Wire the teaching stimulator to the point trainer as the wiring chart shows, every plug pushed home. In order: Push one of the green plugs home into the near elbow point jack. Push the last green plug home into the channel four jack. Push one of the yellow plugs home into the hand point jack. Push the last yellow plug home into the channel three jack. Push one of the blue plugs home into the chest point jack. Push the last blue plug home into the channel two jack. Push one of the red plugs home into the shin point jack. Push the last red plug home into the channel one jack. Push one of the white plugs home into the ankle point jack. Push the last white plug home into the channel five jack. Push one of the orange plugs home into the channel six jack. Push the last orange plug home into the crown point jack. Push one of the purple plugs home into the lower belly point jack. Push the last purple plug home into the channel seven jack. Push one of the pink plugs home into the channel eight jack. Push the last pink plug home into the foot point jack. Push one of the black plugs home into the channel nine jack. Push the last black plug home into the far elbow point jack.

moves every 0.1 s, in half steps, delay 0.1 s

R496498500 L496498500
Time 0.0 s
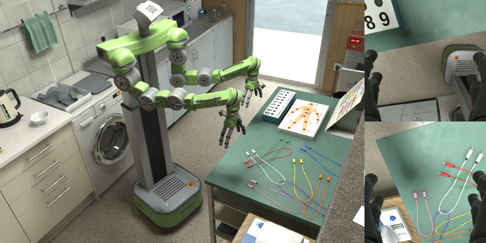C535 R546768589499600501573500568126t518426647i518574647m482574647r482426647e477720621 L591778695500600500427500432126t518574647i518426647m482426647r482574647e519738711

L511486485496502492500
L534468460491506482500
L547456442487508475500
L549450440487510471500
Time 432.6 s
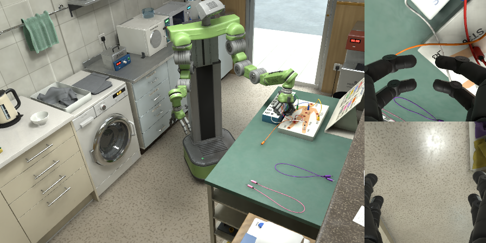C535 R472821694503600504570500428126t518426647i518574647m482574647r482426647e483781765 L632797666484596478598517505022t518519631i518481631m482481631r482519631e611764745

L447514441488536499500
L449514445488536501500
L452514450488536499500
L454514454488536499500
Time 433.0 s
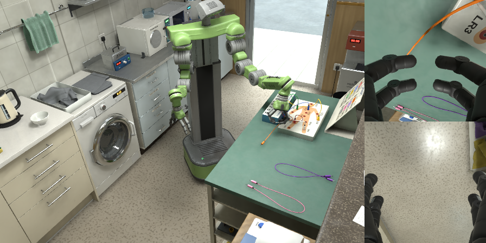C535 R472821694503600503570500428126t518426647i518574647m482574647r482426647e483781765 L620801654478595477596517476022t518519631i518481631m482481631r482519631e608762738

L456514458486536499500
L460514464486536499500
L461514470486536499500
L465514476486536499500
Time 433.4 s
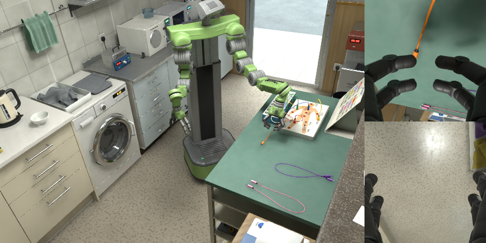C535 R472821694503600504570500428126t518426647i518574647m482574647r482426647e483781765 L610804645471593476585513449022t518519631i518481631m482481631r482519631e605759733

L469514480484534499500
L473512485484534499500
L476512493484534499500
L478512499484534499500
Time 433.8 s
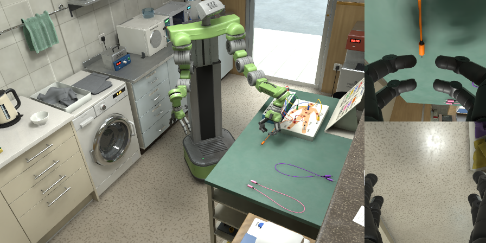C535 R472821694503600504570500428126t518426647i518574647m482574647r482426647e483781765 L604807641465590474568506427022t518519631i518481631m482481631r482519631e604759731

L482512505484532499500
L490506505490520500500
hold
hold
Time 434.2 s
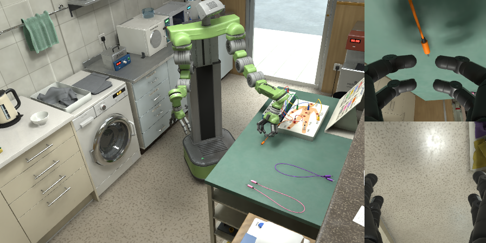C535 R472821694503600504570500428126t518426647i518574647m482574647r482426647e483781765 L601809641461588474556500417022t518519631i518481631m482481631r482519631e604761732

hold
hold
hold
L502498504
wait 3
L488516495490490509500
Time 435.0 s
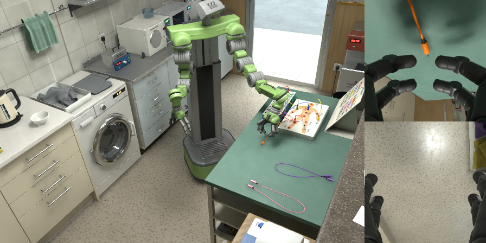C535 R472821694503600504570500428126t518426647i518574647m482574647r482426647e483781765 L601809641461588474556500417022t518519631i518481631m482481631r482519631e604761732

L479536489481480517500
L480544491481478521500
L486538493481478523500
L494536498481480521500
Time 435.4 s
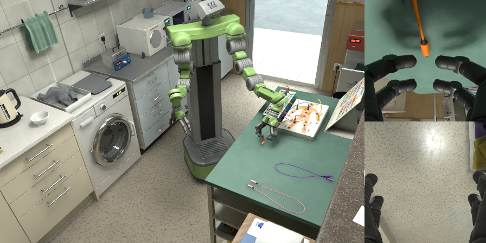C535 R472821694503600504570500428126t518426647i518574647m482574647r482426647e483781765 L598816638455579458567499426022t518519631i518481631m482481631r482519631e603776739

L498530500483482519500
L500516502489490511500
L500504502496496504500
hold
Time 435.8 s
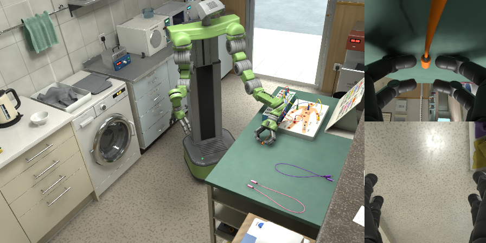C535 R472821695503600504570500428126t518426647i518574647m482574647r482426647e483781765 L597821638452569446574500433022t518519630i518481630m482481631r482519631e603783744

hold
Lt500494501i500505501m500505500r500495500
hold
Lt500495500i500505500m500505500r500495500
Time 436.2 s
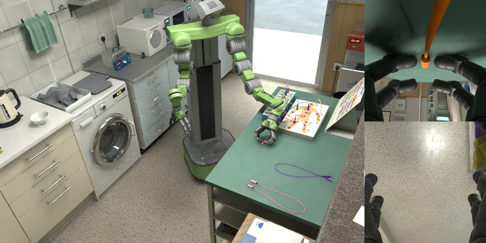C535 R472821695503600504570500428126t518426647i518574647m482574647r482426647e483781765 L597821637452569446575500434014t518515631i518484631m482484631r482516631e603783744

Lt500497500i500505500m500505500r500495500
Li500505500m500505500r500495500
L500502504t500497500i500505500m500505500r500495500
Lt500502500i500499500m500506500r500495500
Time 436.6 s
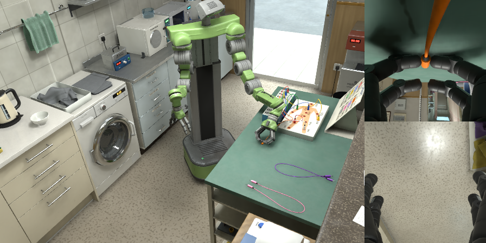C535 R472821695503600504570500428126t518426647i518574647m482574647r482426647e483781765 L597821638452569446575500434008t518512631i518488631m482490631r482510631e603783744

Lm500505500r500495500
Lt500500499i500502499m500501499r500499499
Lt500495498i500507497m500505496r500495496
Lt500491496i500513494m500510493r500490493
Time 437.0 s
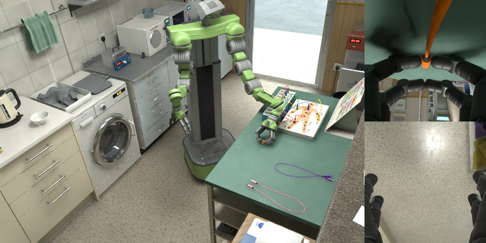C535 R472821694503600504570500428126t518426647i518574647m482574647r482426647e483781765 L597821638452569446575500434008t518513630i518489630m482493630r482507630e602783744

Lt500489494i500516491m500513491r500487491
L500498502
L500490502i500516491m500513492r500487492
L500480502t500491495i500514492m500510494r500490494
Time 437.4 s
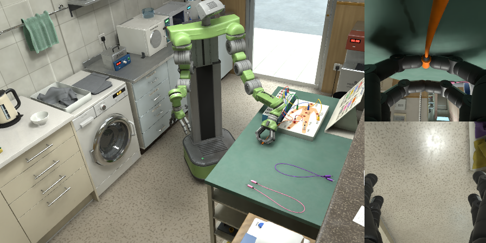C535 R472821694503600504570500428126t518426647i518574647m482574647r482426647e483781765 L597821638452569446575500434006t518512630i518489630m482495629r482505628e603783744

L500470502t500494497i500509495m500506497r500494497
L498462504t500495498i500508496m500505498r500496498
L498452504
L500458502
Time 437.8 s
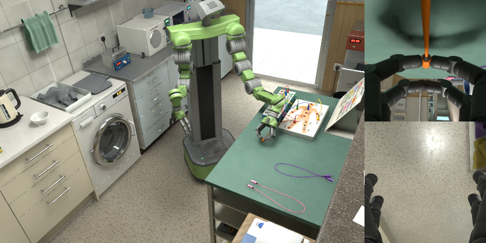C535 R472821695503600504570500428126t518426647i518574647m482574647r482426647e483781765 L597811638452569446575500434006t518512631i518489631m482494629r482506629e603781744

hold
L500496502
hold
hold
L504478506506500496500
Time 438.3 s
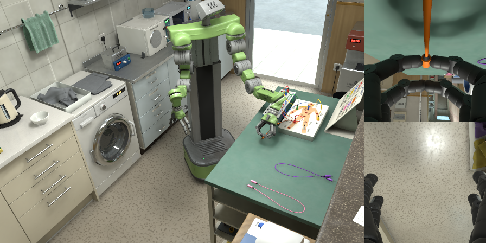C535 R472821694503600504570500428126t518426647i518574647m482574647r482426647e483781765 L597810638452569446575500433006t518512631i518489631m482494629r482506629e603781743

L511458511514500491500
L525446519523500485500t500495497i500509495m500506497r500494497
L538444534529498481500t500494496i500510494m500507495r500493496
L554444547531498482500t500493495i500512493m500509494r500491495
